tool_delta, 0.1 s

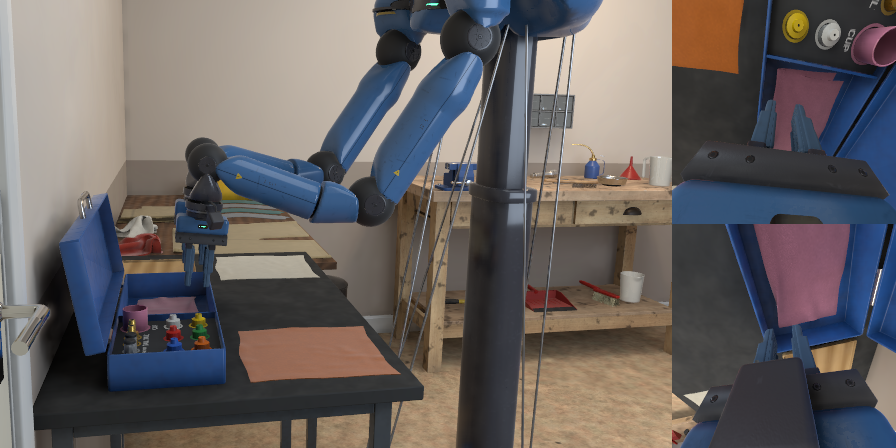R -300 349 1462, -10 99 -2, -97 -10 -24, 23. L -257 349 1285, -10 100 -2, -97 -10 -24, 24. Base. Camera 455, 1 18 98, 100 -3 0

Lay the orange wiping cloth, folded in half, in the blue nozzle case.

R508492500500500500507 L508492500500500500507
